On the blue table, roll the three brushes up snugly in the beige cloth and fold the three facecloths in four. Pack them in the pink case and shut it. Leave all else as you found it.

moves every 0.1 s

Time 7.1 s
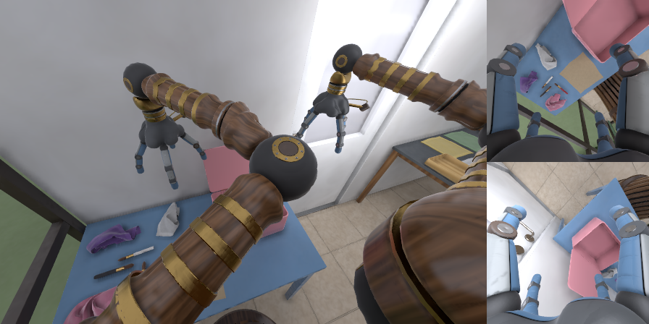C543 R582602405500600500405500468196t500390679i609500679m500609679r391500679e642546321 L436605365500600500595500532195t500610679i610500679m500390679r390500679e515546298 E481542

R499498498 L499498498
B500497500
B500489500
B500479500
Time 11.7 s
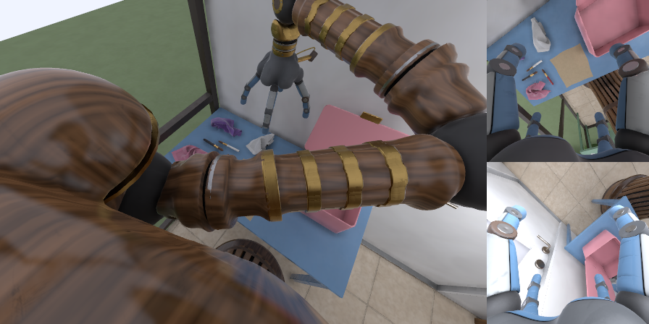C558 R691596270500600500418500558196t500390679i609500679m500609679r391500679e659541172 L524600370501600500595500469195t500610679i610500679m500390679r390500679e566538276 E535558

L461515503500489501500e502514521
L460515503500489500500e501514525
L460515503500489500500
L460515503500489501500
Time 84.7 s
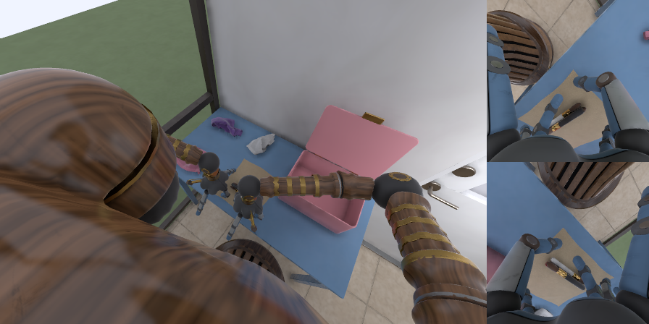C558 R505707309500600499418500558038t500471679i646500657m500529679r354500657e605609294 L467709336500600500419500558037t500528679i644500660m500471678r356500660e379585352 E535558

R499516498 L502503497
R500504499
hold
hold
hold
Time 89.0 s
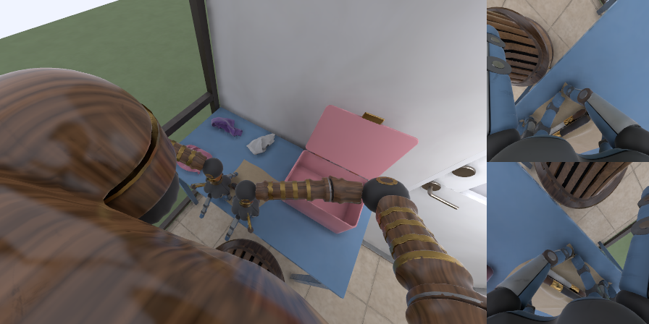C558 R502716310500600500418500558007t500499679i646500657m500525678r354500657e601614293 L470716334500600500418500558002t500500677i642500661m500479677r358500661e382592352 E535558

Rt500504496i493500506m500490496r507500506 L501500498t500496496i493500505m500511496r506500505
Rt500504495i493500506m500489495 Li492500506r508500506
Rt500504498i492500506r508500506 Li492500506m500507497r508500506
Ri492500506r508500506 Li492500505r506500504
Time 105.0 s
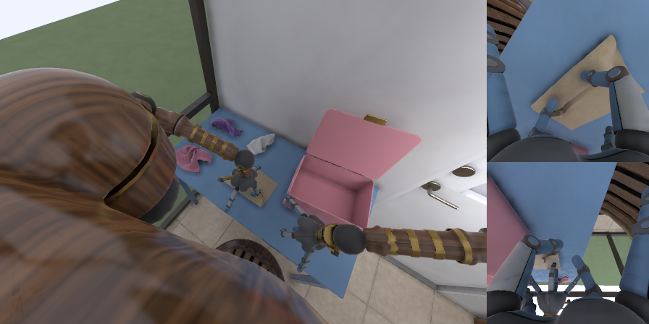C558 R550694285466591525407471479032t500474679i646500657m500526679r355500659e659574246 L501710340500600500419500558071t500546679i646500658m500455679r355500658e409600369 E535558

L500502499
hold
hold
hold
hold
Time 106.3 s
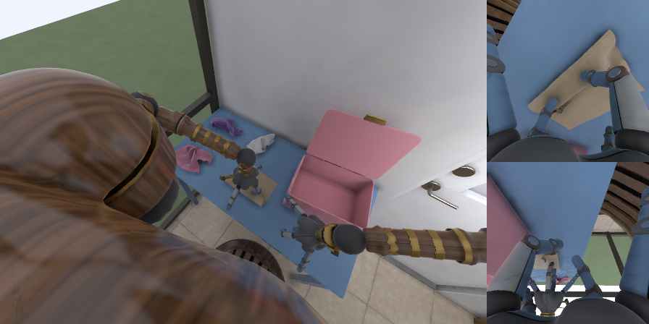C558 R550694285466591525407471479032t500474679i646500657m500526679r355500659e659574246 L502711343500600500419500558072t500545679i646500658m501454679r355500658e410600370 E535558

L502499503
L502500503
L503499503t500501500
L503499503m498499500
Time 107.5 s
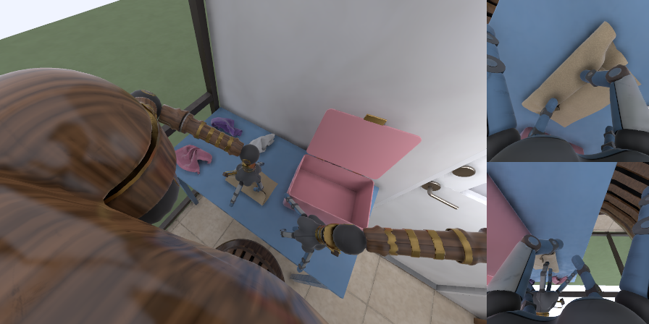C558 R550693285466591525407471479032t500474679i646500657m500526679r355500659e659574246 L506712347500600500419500558073t500546679i646500658m500454679r355500658e413599371 E535558

L500498499
hold
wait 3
L501499501
L503499503
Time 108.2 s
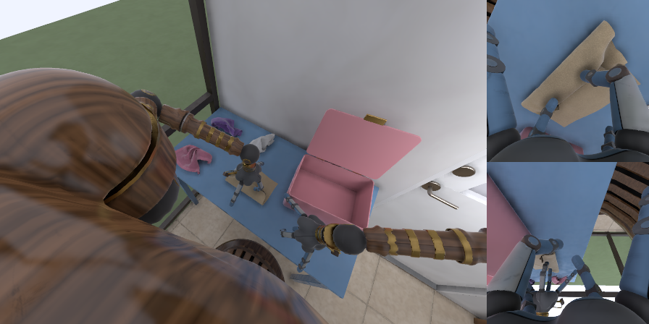C558 R550693285466591525407471479032t500474679i646500657m500526679r355500659e659574246 L506712348500600500419500558072t500546679i646500658m500454679r355500658e413599371 E535558

L503498503
L503498503
L503499504
L503499504
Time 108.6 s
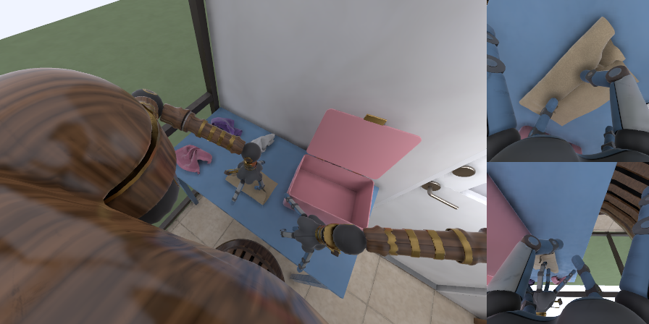C558 R550694285466591525407471479032t500474679i646500657m500526679r355500659e659574246 L507712350500600500418500558072t500546679i646500658m500454679r355500658e414599371 E535558

L503498503
L503498503
L504499504
L504499504
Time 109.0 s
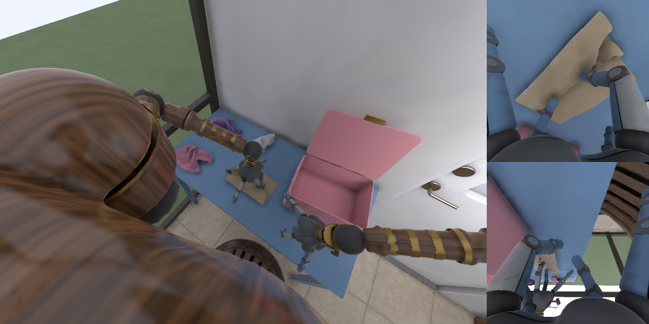C558 R550694285466591525407471479032t500474679i646500657m500526679r355500659e659574246 L509712352500600500419500558072t500546679i646500658m500454679r355500658e415599372 E535558

L503500503
L502500503
hold
hold
hold
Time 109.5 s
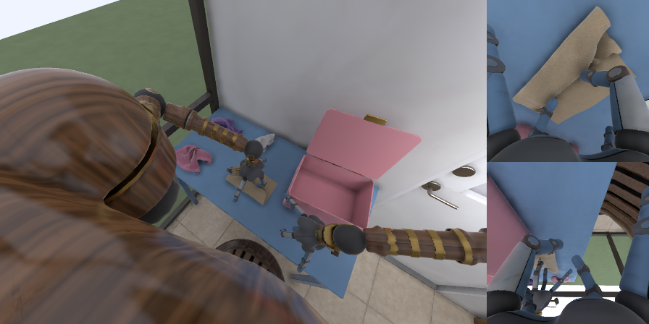C558 R550694285466591525407471479032t500474679i646500657m500526679r355500659e659574246 L510712353500600500419500558072t500546679i646500658m500454679r355500658e416599372 E535558

L500492498
L499486497
L497486496
L496488494
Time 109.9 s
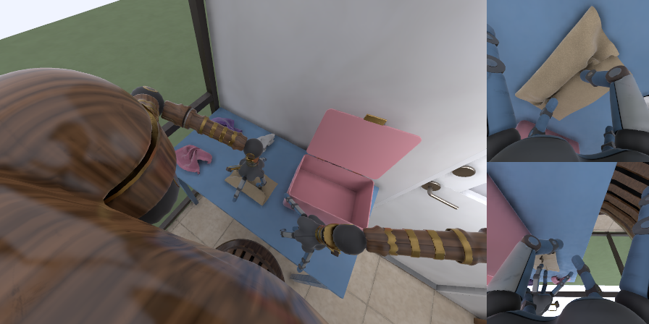C558 R549694285466591525407471479032t500474679i646500657m500526679r355500659e659574246 L509708352500600500418500558072t500546679i646500658m500454679r355500658e415597373 E535558

L494491491
L493493489
L493496488
L492498488
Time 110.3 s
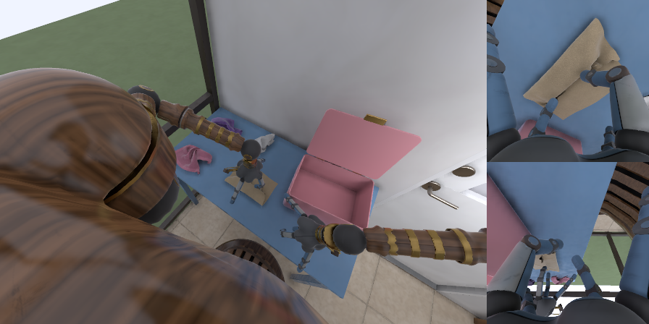C558 R550693285466591525407471479032t500474679i646500657m500526679r355500659e659574246 L507706349500600500418500558072t500546679i646500658m500454679r355500658e412596372 E535558

L492501487
L493503488
L496502493
L498499497
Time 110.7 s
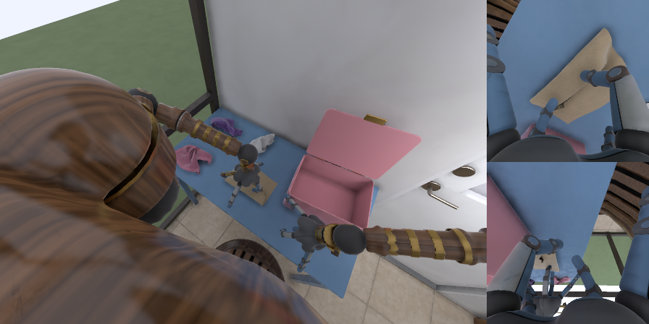C558 R550693285466591525407471479032t500474679i646500657m500526679r355500659e659574246 L504707344500600500419500558072t500546679i646500658m500454679r355500658e410598370 E535558

hold
hold
Rt500497500m500503500
Rt500492500m500509500
Rt500487500m500514500
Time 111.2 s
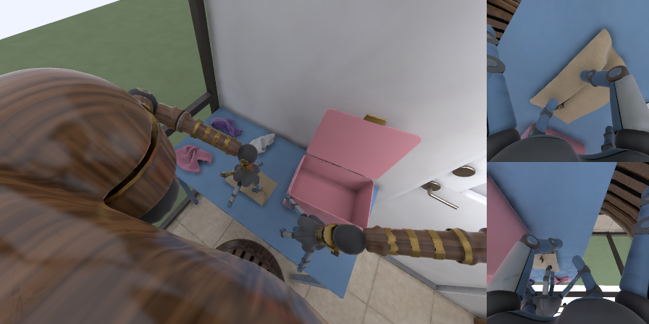C558 R550694285466591525407471479039t500470679i646500657m500529679r355500659e659574246 L504707344500600500419500558072t500546679i646500658m500454679r355500658e410597370 E535558

Rt500484500m500517500
Rt500483500m500518500
Rt500483500m500518500
Rt500486500m500516500
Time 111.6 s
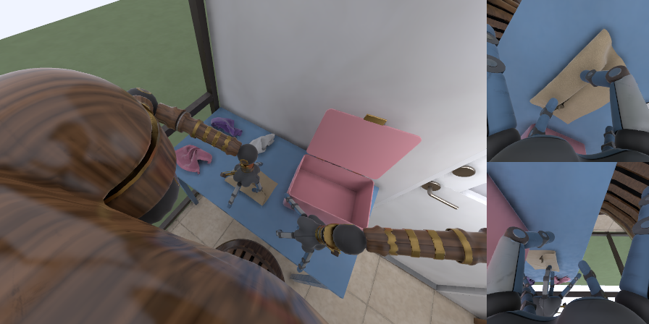C558 R550694285466591525407471479076t500452679i646500657m500547679r355500659e659574246 L504707344500600500419500558072t500546679i646500658m500454679r355500658e410597370 E535558

hold
hold
hold
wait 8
R499499499
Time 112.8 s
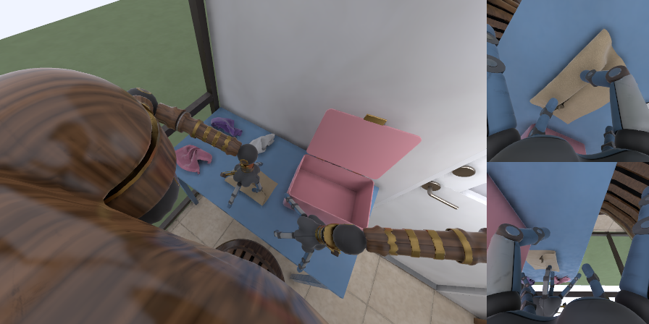C558 R550694285466591525407471479100t500441679i646500657m500560679r355500659e659574246 L504707344500600500419500558072t500546679i646500658m500454679r355500658e410597370 E535558

hold
hold
hold
R500499499 L500501499t500505500m500494500
L500503499t500510500m500490500
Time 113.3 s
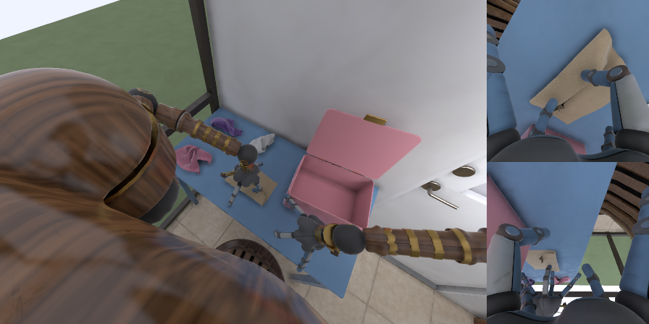C558 R549694285466591525407471479100t500441679i646500657m500560679r355500659e659574246 L504708344500600500418500558078t500549679i646500658m500451679r355500658e410598370 E535558

L500504499t500508500
L500504499
L501504499
L501503500
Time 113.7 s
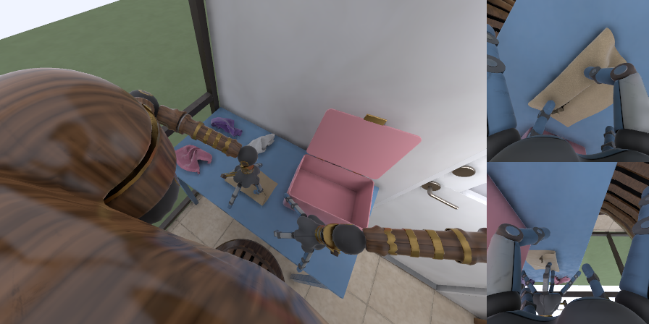C558 R549694285466591525407471479100t500441679i646500657m500560679r355500659e659574246 L504710344500600500419500558091t500556679i646500658m500445679r355500658e411599370 E535558

L500503500
L500504499
hold
hold
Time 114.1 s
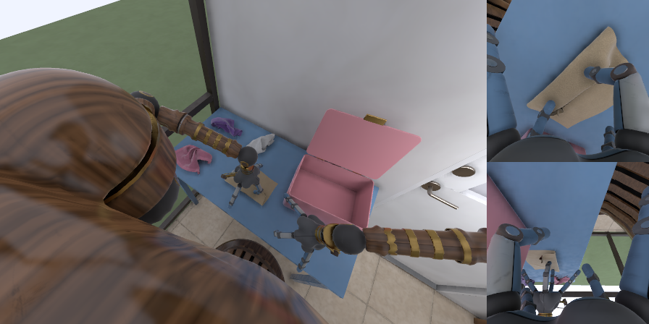C558 R549694285466591525407471479100t500441679i646500657m500560679r355500659e659574246 L504711345500600500419500558091t500556679i646500658m500445679r355500658e411600370 E535558

hold
L498500497m500498500
L497500495
L496500494
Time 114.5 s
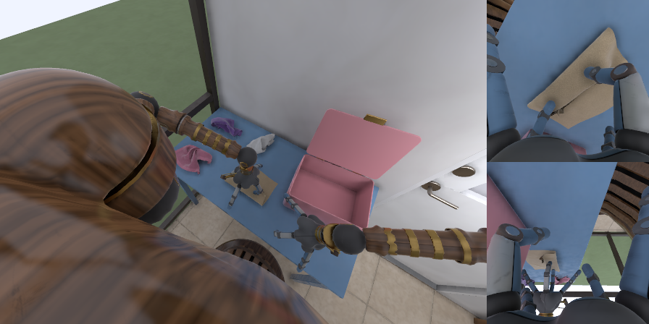C558 R549694285466591525407471479100t500441679i646500657m500560679r355500659e659574246 L503711344500600500419500558091t500555679i646500658m499445678r355500658e411600370 E535558

L496500494m501498501
L496500494
L496500494t500501500
L496500494
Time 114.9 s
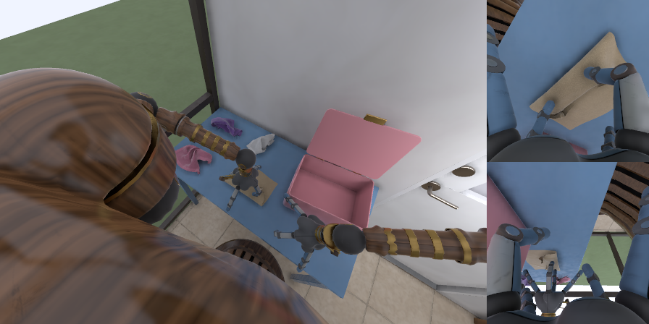C558 R549694285466591525407471479100t500441679i646500657m500560679r355500659e659574246 L502711342500600500419500558092t500555679i646500658m500444679r355500658e410600369 E535558

L496500494
L497500494m500501500
L497499494
L497499494
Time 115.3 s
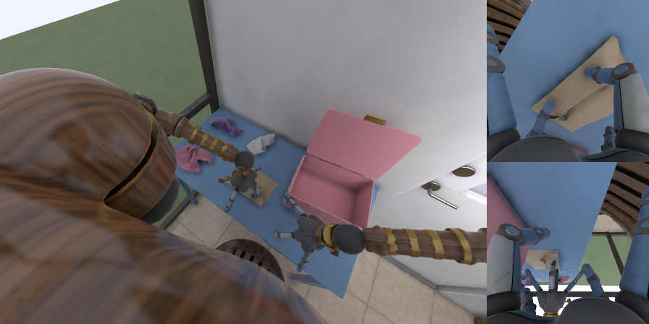C558 R549694285466591525407471479100t500441679i646500657m500560679r355500659e659574246 L500712340500600500419500558093t500556679i646500658m500444679r355500658e409601368 E535558

L497498495
L497498495
L497498495
hold
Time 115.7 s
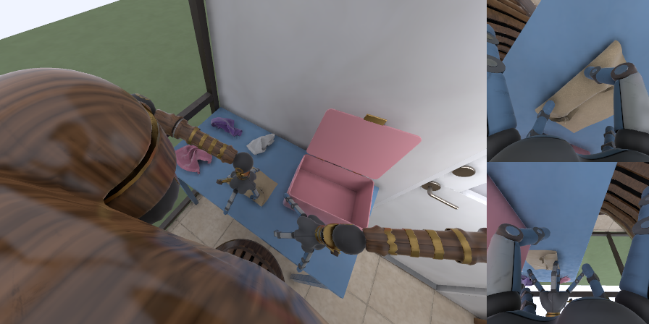C558 R549694285466591525407471479100t500441679i646500657m500560679r355500659e659574246 L499712338500600500419500558092t500556679i646500658m500444679r355500658e408601368 E535558

hold
hold
L500491500
L501483501
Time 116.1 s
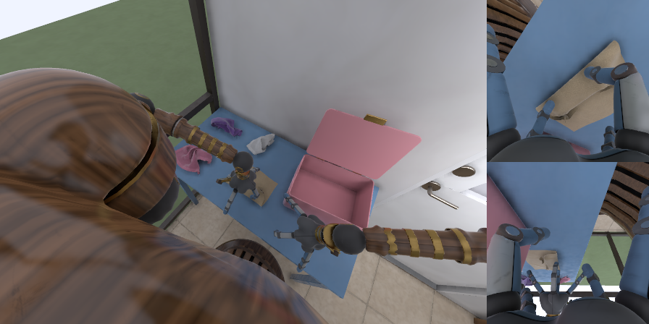C558 R549694285466591525407471479100t500441679i646500657m500560679r355500659e659574246 L499709338500600500419500558092t500556679i646500658m500444679r355500658e407600368 E535558

L502484502500505500500
L503489504500511500500
L504491504500514500500
L504491504501514500500
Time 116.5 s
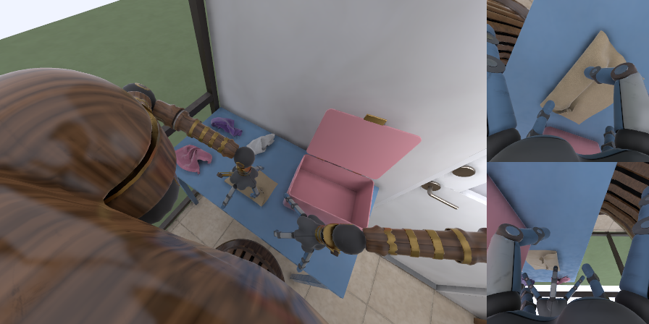C558 R549694285466591525407471479100t500441679i646500657m500560679r355500659e659574246 L500705340500600500427500569092t500556679i646500658m500444679r355500658e410594372 E535558

L503491504501514500500
L503491503500514500500
L504491504500514500500
L504492504500513500500
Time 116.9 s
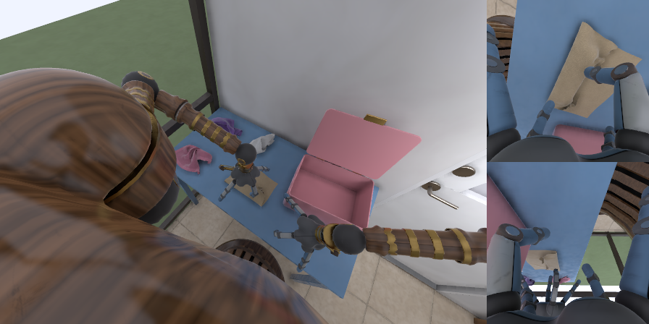C558 R549694285466591525407471479100t500441679i646500657m500560679r355500659e659574246 L502702342500600501444499583092t500556679i646500658m500444679r355500658e414586376 E535558

L502494502500508500500
hold
hold
hold
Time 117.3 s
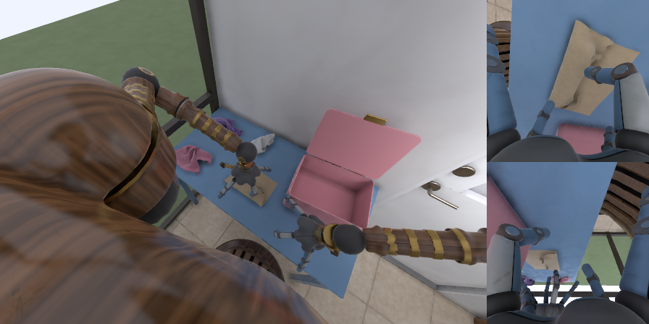C558 R549694285466591525407471479100t500441679i646500657m500560679r355500659e659574246 L503701343500600500450500587092t500556679i646500658m500444679r355500658e416584377 E535558

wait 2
Lt500508503i496500504m500492502r504500504
Lt500521505i484500512m500475504r516500512
Lt500541502i472500517m500458501r528500517
Lt500540498i471500516m500458497r529500516
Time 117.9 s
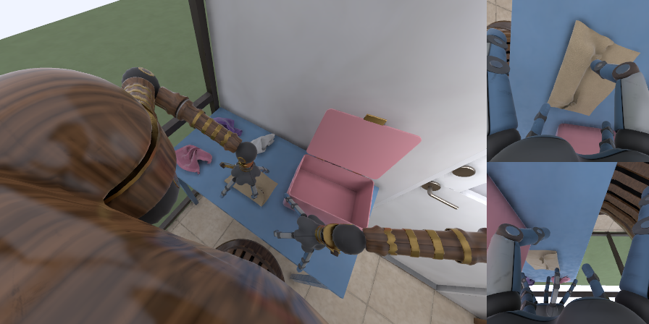C558 R549694285466591525407471479100t500441679i646500657m500560679r355500659e659574246 L502701343500600500450500586125t500572683i635500666m500427683r365500666e416584377 E535558

Lt500529495i480500509m500471495r520500509
Lm500486497
Lt500506499
Lt500502500
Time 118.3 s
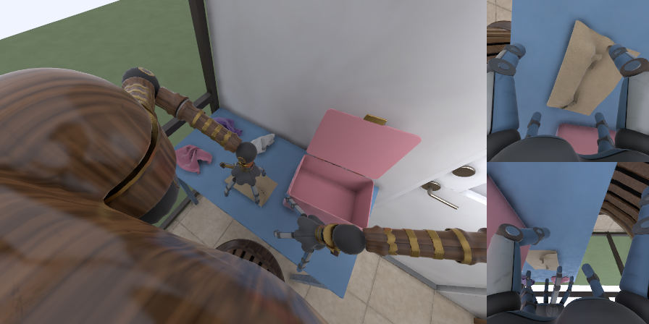C558 R549694285466591525407471479100t500441679i646500657m500560679r355500659e659574246 L502701343500600500450500586195t500609679i611500678m500391679r389500678e416584377 E535558

hold
L500499499500501500500t500495500i496500501m500503500r504500501
L500499499500504500500t500490500i491500501m500509500r510500501
L500500499500507500500t500489500i488500500m500512500r513500500
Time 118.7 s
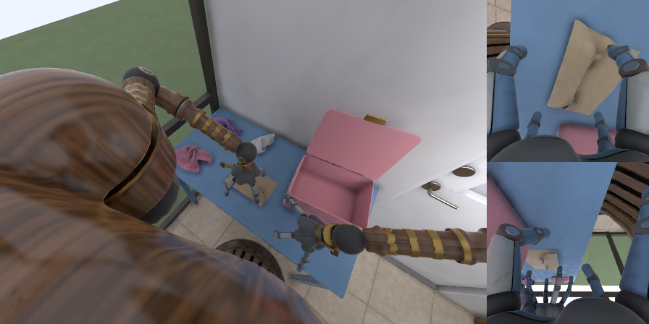C558 R549694285466591525407471479100t500441679i646500657m500560679r355500659e659574246 L503701343500600500451500587194t500607679i608500679m500393679r392500679e416583378 E535558

L500501499500508500500t500491500i489500500m500511500r511500500
L500500499500508500500t500493499i490500499m500511499r510500499
L500500499500508500500t500495500i489500500m500511500r511500500
L499500499500508500500t500495500i489500500m500511500r511500500
